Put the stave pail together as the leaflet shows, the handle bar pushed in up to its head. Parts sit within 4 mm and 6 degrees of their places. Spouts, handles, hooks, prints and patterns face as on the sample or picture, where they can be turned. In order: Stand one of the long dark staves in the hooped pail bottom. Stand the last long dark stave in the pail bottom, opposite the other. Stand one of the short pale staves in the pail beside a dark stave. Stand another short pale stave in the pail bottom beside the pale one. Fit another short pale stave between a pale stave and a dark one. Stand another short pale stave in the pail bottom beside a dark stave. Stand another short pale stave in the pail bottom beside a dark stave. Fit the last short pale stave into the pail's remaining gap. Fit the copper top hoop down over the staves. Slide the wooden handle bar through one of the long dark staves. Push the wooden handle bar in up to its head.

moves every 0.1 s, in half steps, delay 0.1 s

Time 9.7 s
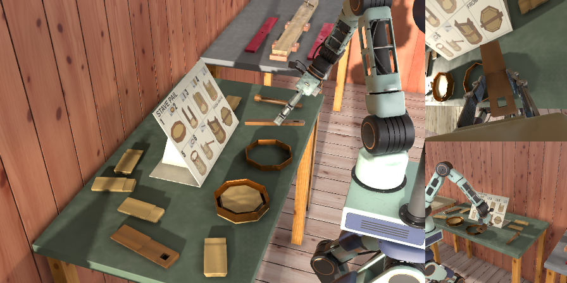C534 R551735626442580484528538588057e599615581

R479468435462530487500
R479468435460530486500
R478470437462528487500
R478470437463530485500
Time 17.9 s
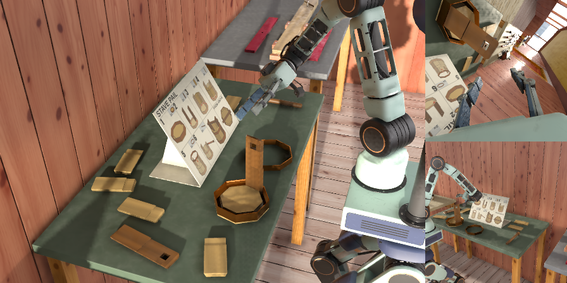C534 R517691567438529427544437437078e587607563

R449472486456524480500
R447476485455524478500
R447480485458524477500
R446484484458526477500
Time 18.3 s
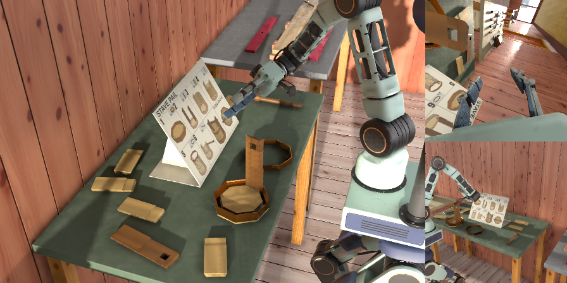C534 R506685564429516432522413456078e585607562

R446490482458528477500
R447494481459528475500
R447498481461528474500
R446502478461528474500
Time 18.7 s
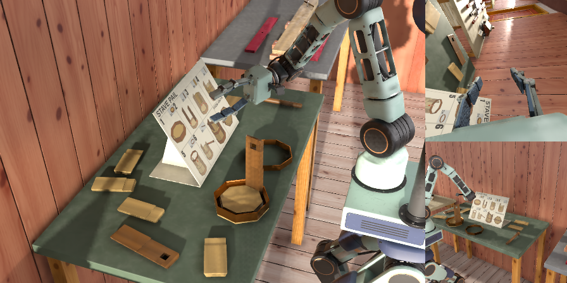C534 R494683560419511443498401484078e584606558

R446506478461528474500
R446510478464530473500
R447514476467530472500
R446518473467532472500
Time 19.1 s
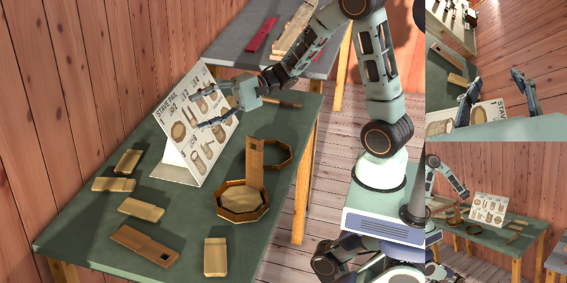C534 R482684555410515458477404515078e585604551

R446522473467532472500
R450526471469534471500
R450528469469536471500
R452532465470534473500
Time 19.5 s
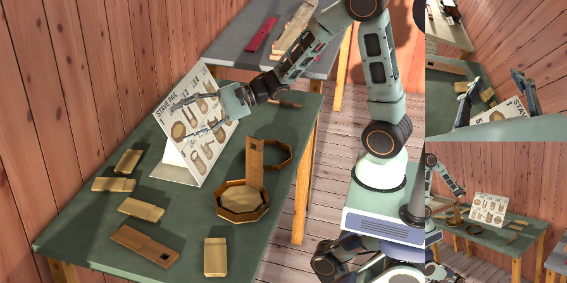C534 R471689549407526476465418545078e586602544

R454534466472534474500
R457536465476534476500
R463534466479532479500
R466536467480530482500
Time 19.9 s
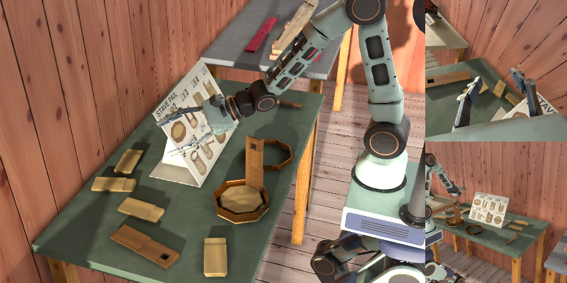C534 R461697542409540492466436569078e583603540

R470534469482526485500
R474532471486524487500
R477532472486526487500
R479534469485526489500
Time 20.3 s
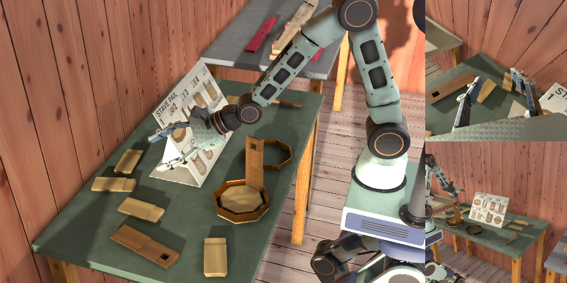C534 R455704535413550504475449582078e576605535

R480536467486526492500
R480538467485528493500
R479540464485530495500
R481542460485530495500
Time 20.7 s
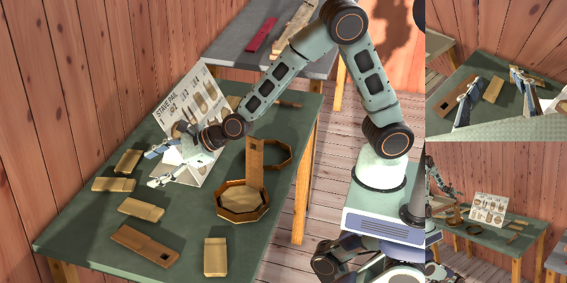C534 R451712528419556515490460591078e568608526

R481548454482534496500
R481554445480538500500
R483564435480542506500
R488570429480544511500
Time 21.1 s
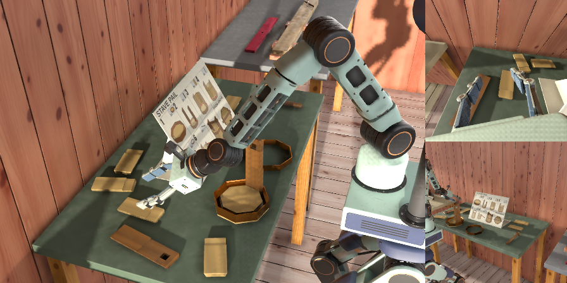C534 R446723517425560528514473595078e558615514

R492570426479544517500
R497566429482542520500
R502562433486536522500
R504556443490528522500
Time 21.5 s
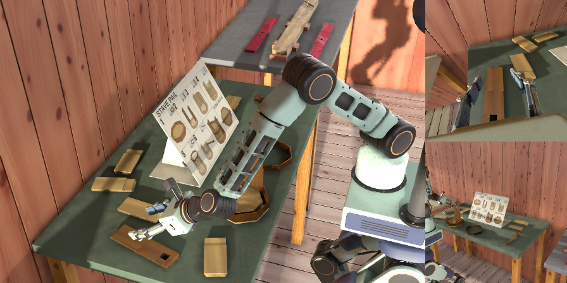C534 R445738501430556544547490588078e546631499

R505546460494518519500e487558446
R504532477497510512500
hold
hold
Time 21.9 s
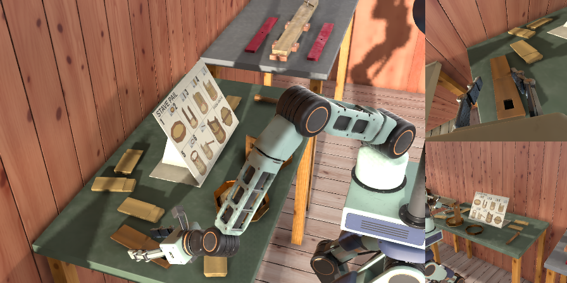C534 R446747493430550551558500581078e542644488

hold
R500500500
hold
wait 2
R509508509
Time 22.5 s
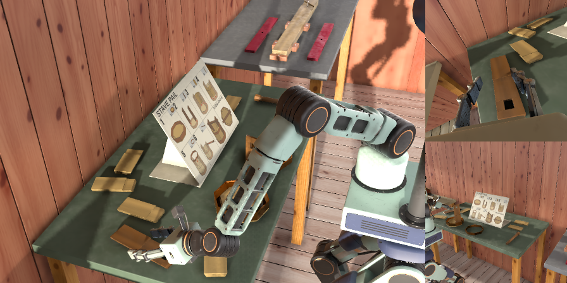C534 R446747493430550550558500581078e542644487

R518516519
R515522516
R506522505
R501516498
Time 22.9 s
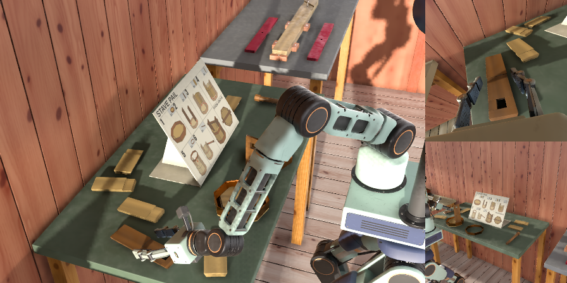C534 R448750496429550550558500582078e542644487

hold
hold
R500500500
R500500500498502499460
R500500500498502499460
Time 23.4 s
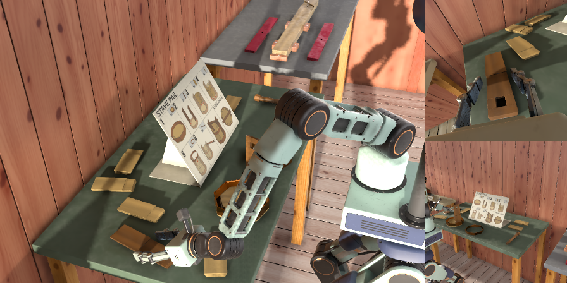C534 R448752496430550550558500581078e541645487

R500500500500500500460
R500500500500498500460
R500500500500500500490
R500500500500500500490
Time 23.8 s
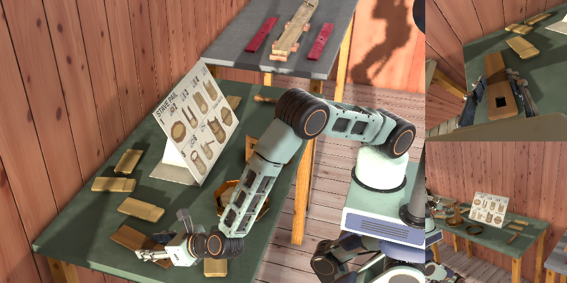C534 R448752496430550550558500581057e541645487

R500496500499498502490
R499476502497494501500
R499452502493486501500
R505436504489472500500
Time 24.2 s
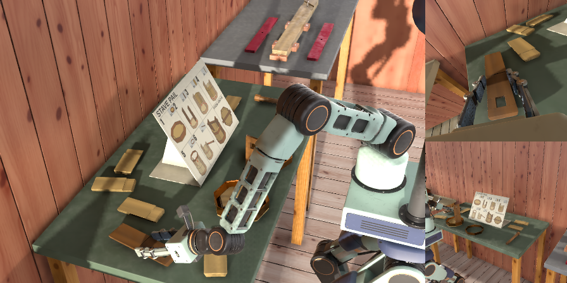C534 R448748496428551547555502583057e542643488

R510430507486460496500
R516436507487456490500
R524446506489456486500
R529450504492456483500
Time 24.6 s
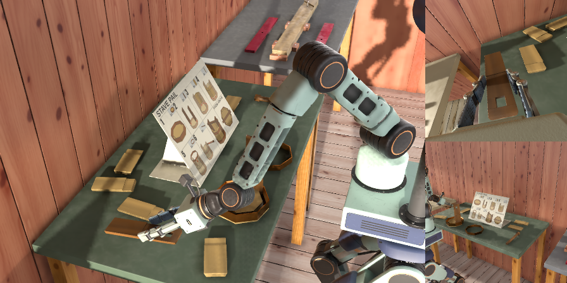C534 R451734497421558519529509595057e552624501

R533454504496454479500
R538456504500454476500e549452586
R539460507503456475500e547462576
R539462507506456476500
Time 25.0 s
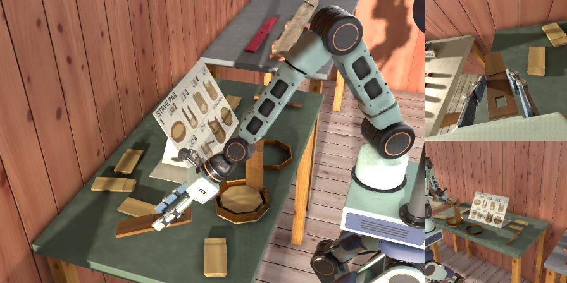C534 R459725498429570492497509600057e563611519

R540464503509456475500
R541468506512460473500
R542470508513460471500e522490499
R543474513516462470500
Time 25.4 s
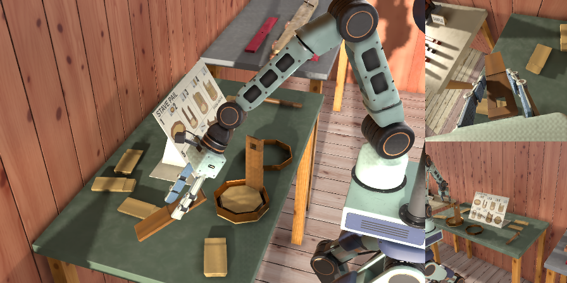C534 R469718500450584478467505594057e572606525

R543476517520464470500
R544480515522466470500
R545482516523468469500
R544486520526470466500
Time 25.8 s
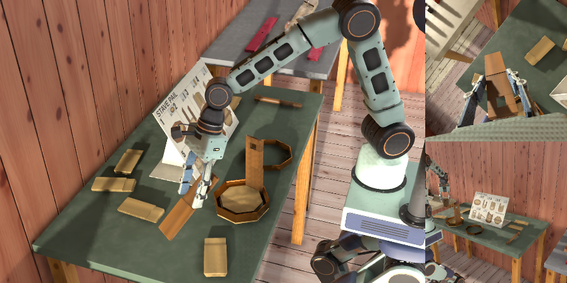C534 R479712504476595481444502583057e574605525

R540488523529472465500
R539492524531474466500
R538496528534476465500
R534500531535480465500
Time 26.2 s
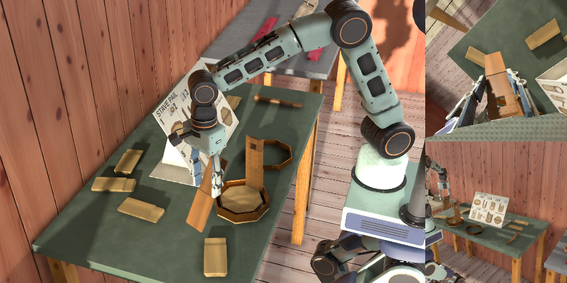C534 R489710510503600501429501571057e569608521

R531504534537484466500
R528510535536488468500
R523516532534492474500
R515520524525494483500
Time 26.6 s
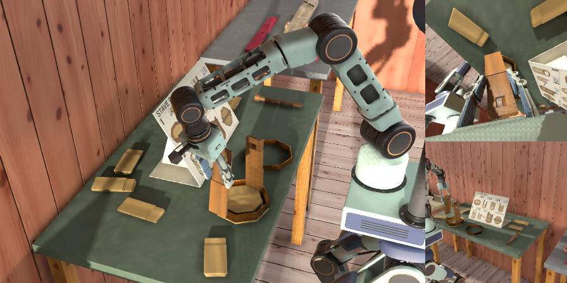C534 R495711518525592529422502563057e559614515

R508520517515496491500
R505516509508498497500
R502510505
R501504503502500501500
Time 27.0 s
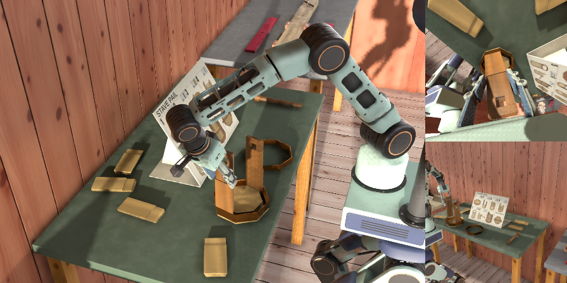C534 R497714521530587539421500561057e555618511

hold
hold
hold
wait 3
R507496508501500498500
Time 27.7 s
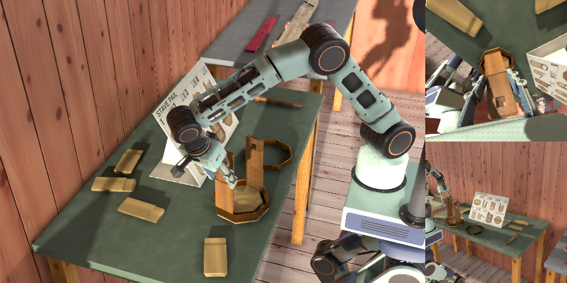C534 R497715521530587540421499561057e555618510

R513494515
R511498514
R503504508
R501510503
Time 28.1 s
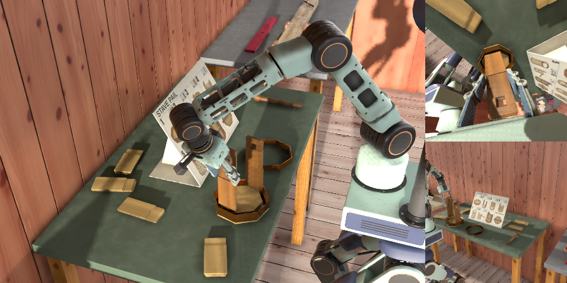C534 R499714524530587540421500561057e556617511

R500514500
R499516497
R499518497
R499518497
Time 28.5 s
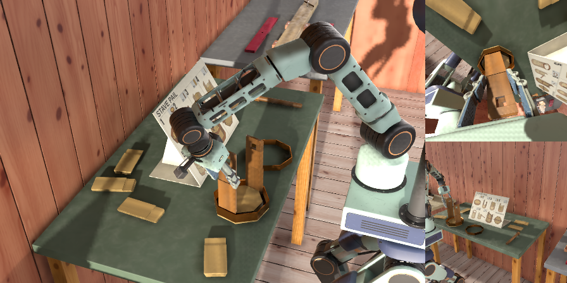C534 R499718524531586540421500561057e555618511

R497518497
R499512497
hold
hold
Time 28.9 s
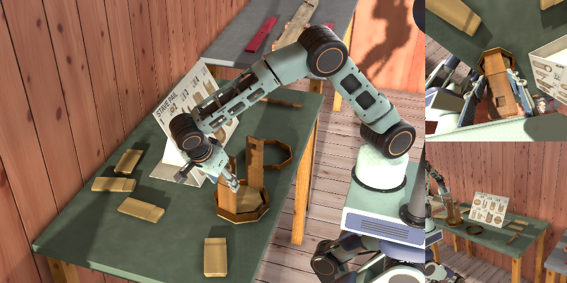C534 R499720523531586541421499561057e554619510

hold
R500512500
R501520503
R501524503497500501500
R502522501
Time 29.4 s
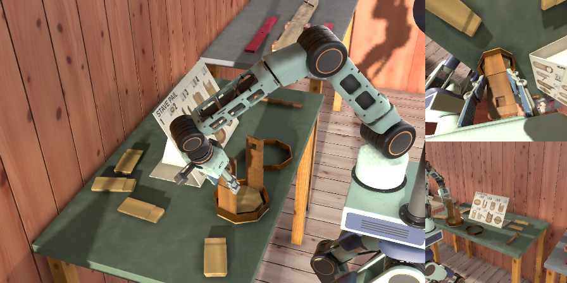C534 R499722523531586540421499561057e553620510

R500524500
R500524500
R500526500
hold
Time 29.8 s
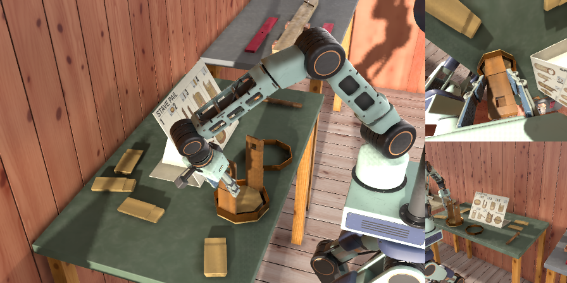C534 R499724524531586540421500561057e552621510

R502514501
R502502501
R502498501
hold
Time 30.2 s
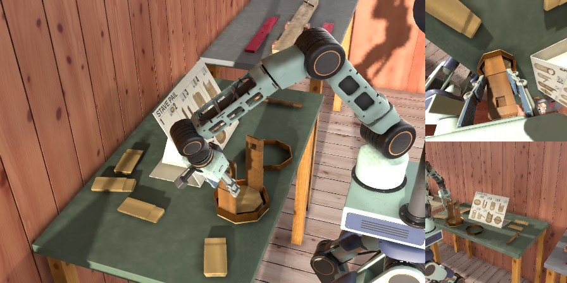C534 R499724524531586540421500561057e552620510

hold
hold
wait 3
R500498500500500500520
hold
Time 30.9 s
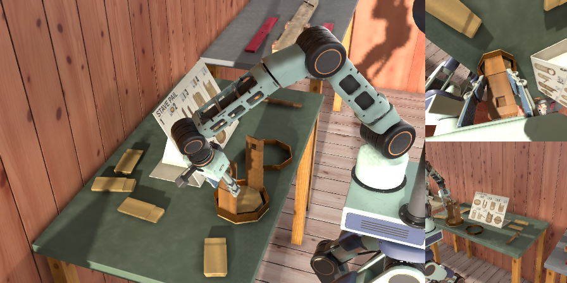C534 R499724524530587540421500561057e553620510

hold
hold
hold
hold
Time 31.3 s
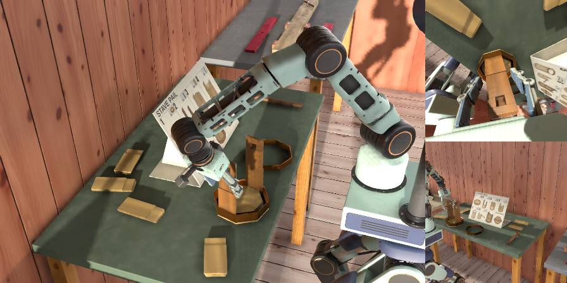C534 R499724524530587540421500561077e553620510

R490500498
R475494493498500499500
R458492492497502501500
R444494497496500505500
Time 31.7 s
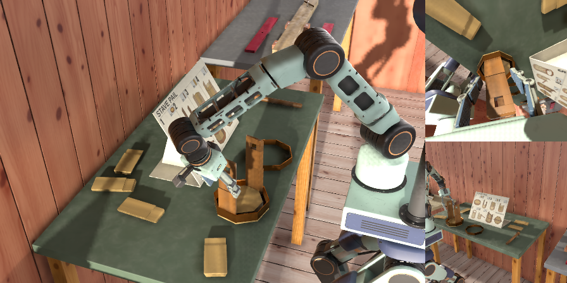C534 R497723523530587539421500561077e551621510

R442498502496498505500
R447498505496498505500
R465500504
R486500502
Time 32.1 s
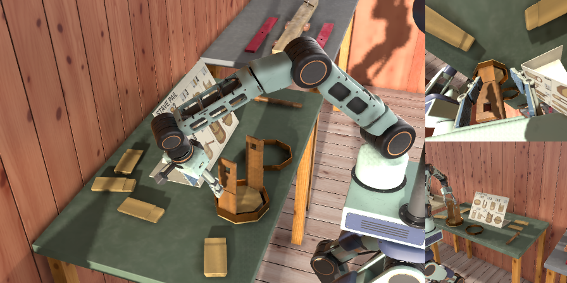C534 R485722523528589537421500561077e545626510

R496500500499500502500
R500500500
hold
B504500500
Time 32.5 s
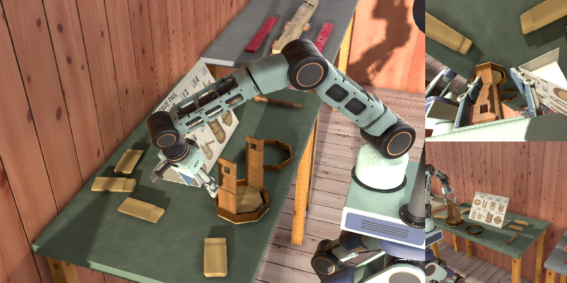C534 R483722523527589536421500561077e544627511

B516500500
B532500500
B545501500
B551501500
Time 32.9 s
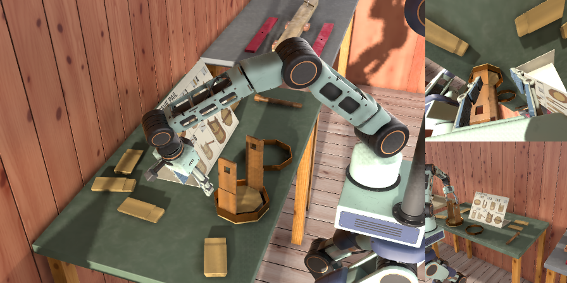C534 R477722525527589536421499561077e538627513

B548501500
B539500500
B524500500
hold
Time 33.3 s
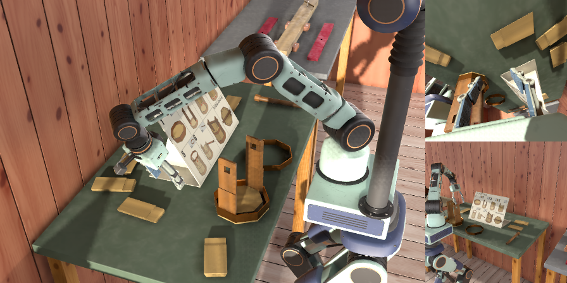C534 R457723533527589536421500561077e519627521

hold
hold
hold
hold
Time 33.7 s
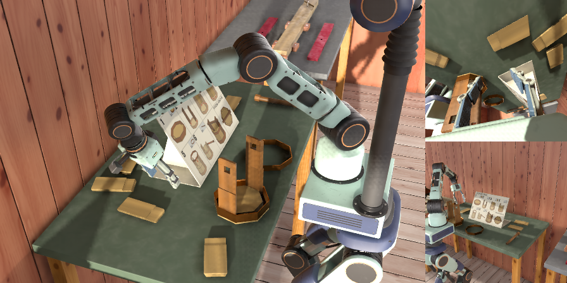C534 R456722534527589536421500561077e518627521

hold
R480500520499498502500
R455500541500494504500
R426498566501488507500
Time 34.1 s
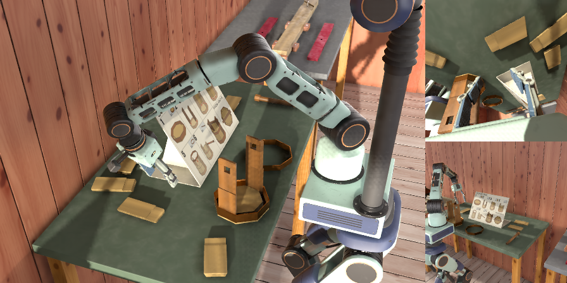C534 R453722536526590536420499560077e517628522

R407496579502482510500
R395494586501478512500
R393492586501476512500
R397492587501472512500
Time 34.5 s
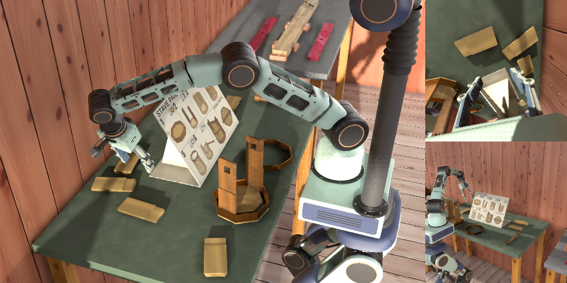C534 R433721553515591539413493549077e509635528

R409498590500470511500
R440518598489470506500
R476540606476472500500
R508560604467480500500
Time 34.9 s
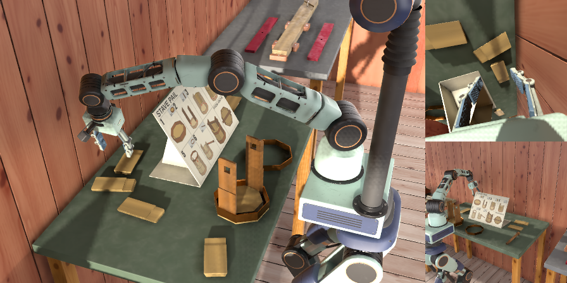C534 R417723573503593536405492530077e502645539

R523572596462490502500
R523572585462496502500
R515566575466498502500
R506556555477498503500
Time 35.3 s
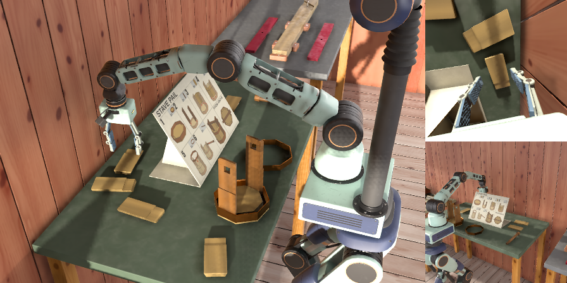C534 R421738593501600509403499525077e503648561

R502542534486500502500
R501522513
hold
hold
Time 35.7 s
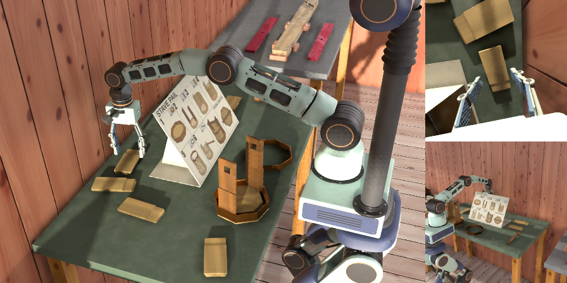C534 R421746600500600500403500524077e502656571

hold
hold
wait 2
R497514497500498500500
R494528495
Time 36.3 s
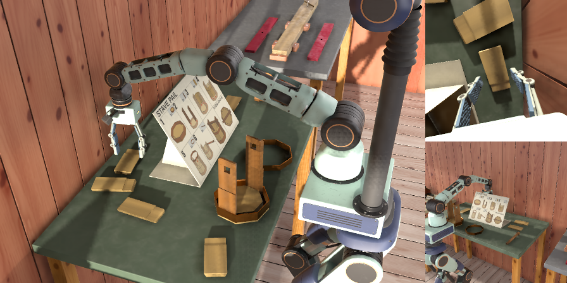C534 R421746600500600500403500524077e502656571

R494532495
R498526499
R500514500
hold
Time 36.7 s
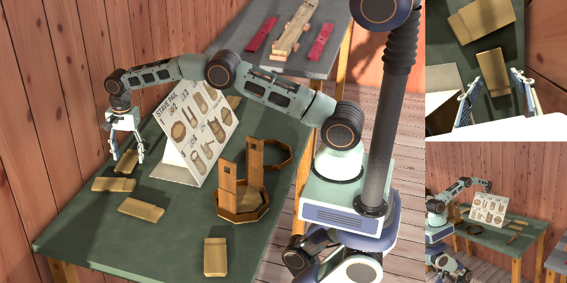C534 R421751599500600500403500524077e501659571

hold
R500500500500500500460
R500500500500500500460
R500500500500500500460
R500500500500500500460
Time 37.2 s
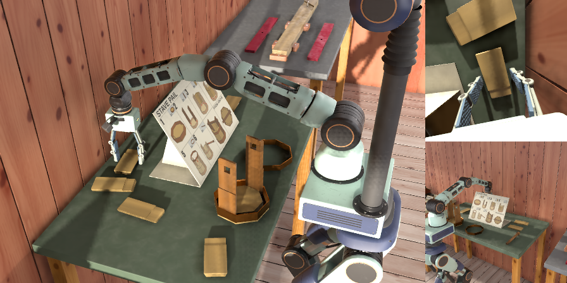C534 R421752599500600500403500524071e501659571

R500500500500500500460
R500500500500500500490
R500498500500502500490
R504486500501506503490
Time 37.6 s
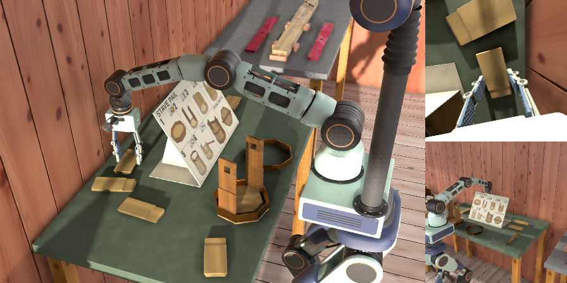C534 R421752599500600500403500524059e501659571

R506476501500512504500
R504474500501524503500
R502484501500532500500
R499496502499532497500
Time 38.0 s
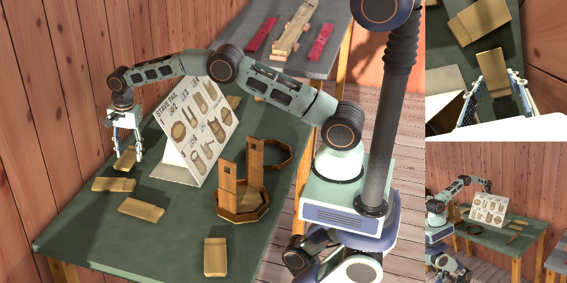C534 R422748599498600501406498533059e502654570

R497506503499530497500
R499518502499522497500
R502520501501514498500
R502518501
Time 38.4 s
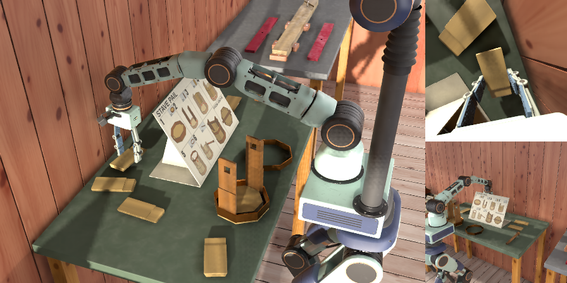C534 R421749599500600500415500553059e501657569

R500516500
hold
hold
hold
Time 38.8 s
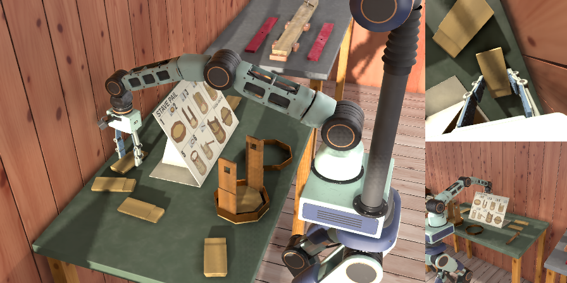C534 R421752600500600501417500555059e500658569

R500502500500500500518
hold
hold
hold
